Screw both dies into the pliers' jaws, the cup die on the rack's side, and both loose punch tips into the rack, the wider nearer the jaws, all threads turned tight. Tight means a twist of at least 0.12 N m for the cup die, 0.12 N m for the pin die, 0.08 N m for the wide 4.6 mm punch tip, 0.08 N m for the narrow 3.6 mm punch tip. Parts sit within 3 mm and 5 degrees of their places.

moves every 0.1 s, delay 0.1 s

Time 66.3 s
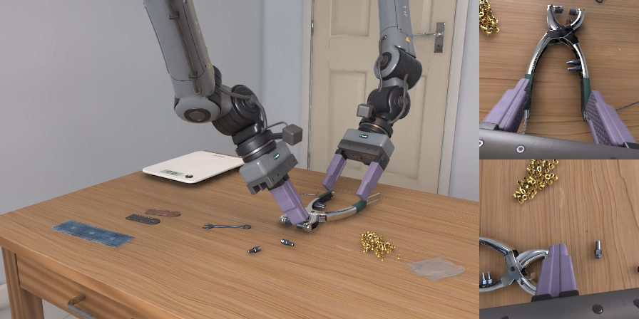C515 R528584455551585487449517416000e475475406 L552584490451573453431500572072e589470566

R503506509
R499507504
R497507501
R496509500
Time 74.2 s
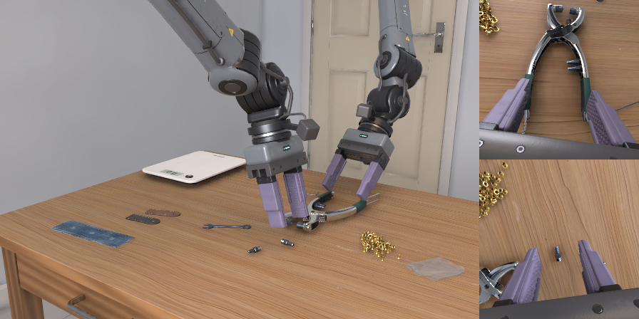C515 R521580442521596481433500426048e465469399 L552584490451574453431500572072e589470566

hold
R502504500500500500472
R505509498
R508516497
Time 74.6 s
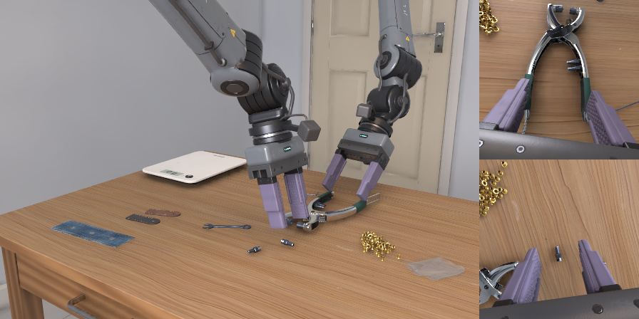C515 R521580442520596481433500426048e465470400 L552584490451574453431500572072e589470566

R508521497
R505519498 L502506503
R502513499
hold
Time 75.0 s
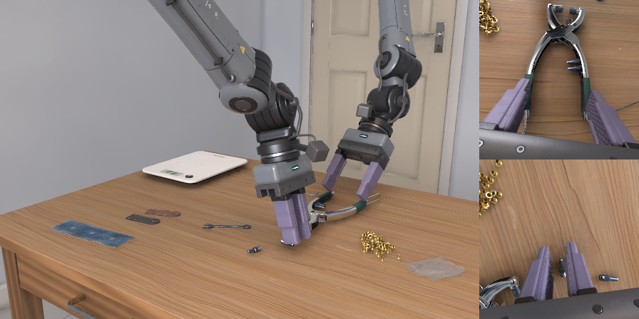C515 R525588441520596481433500426020e469473403 L552584490451574453431500572072e589470566

R500502500
R500500500500500500480
hold
hold
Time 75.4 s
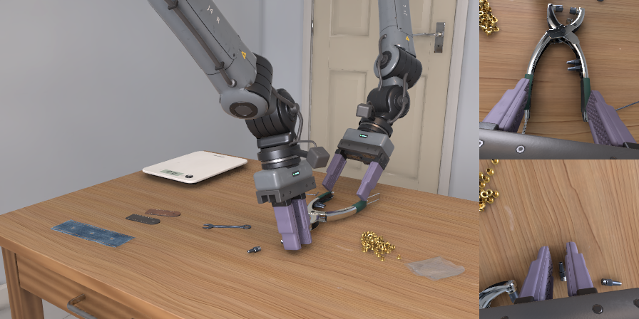C515 R525590441520596481433500426020e469474404 L552584490451574453431500572072e589470566

hold
hold
hold
hold
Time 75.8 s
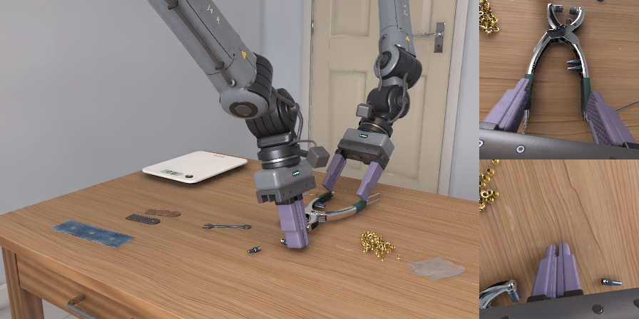C515 R525590441520596481433500426003e469474404 L552584490451574453431500572072e589470566

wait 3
R501500500
hold
R501500500
hold
hold
R501495501
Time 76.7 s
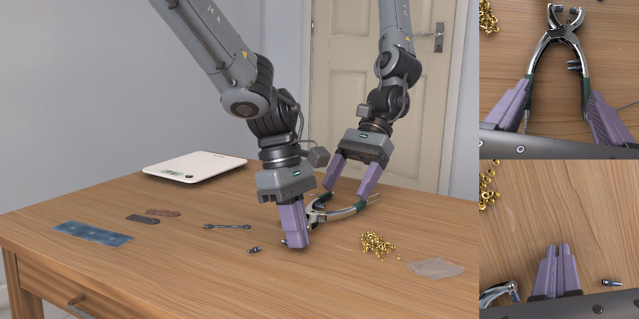C515 R525590441520596481433500426003e469474404 L552584490451574453431500572072e589470566

R502489504
R506483512501499499500
R512480524503498498500
R519481537506495496500
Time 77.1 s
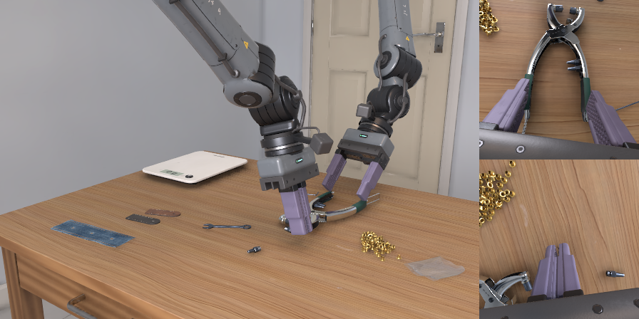C515 R527584445521596483433501425003e469473403 L552584490451574453431500572072e589470566

R524485547509492494500
R525491550510491493500
R525497550510491493500
R521504543508492494500
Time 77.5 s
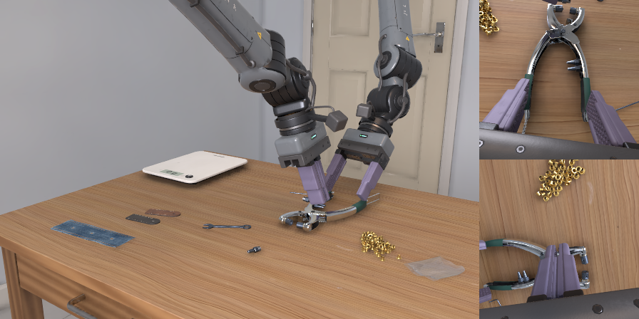C515 R538578465531595498443517419003e473475406 L552584490451574453431500572072e589470566

R517508533506495495500
R510510519
R504509509
R501506503
